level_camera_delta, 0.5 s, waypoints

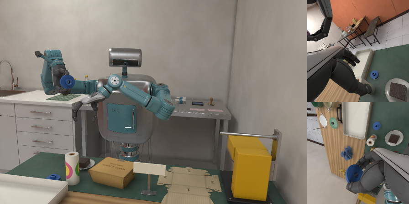R -359 109 955, 70 -2 -71, -6 99 -9, 52, tips 15 15 124, 21 81 125, 5 81 126. L -313 292 1040, -19 98 -7, 80 20 56, 72, tips 15 -3 124, 21 -90 126, 4 -90 125. Base. Camera 545, 1 19 98, 100 -3 0

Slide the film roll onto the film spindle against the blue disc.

R500500500500500500485t502525495i499484498m501490498 L469547429462527463499t500500500i500500500m500500500
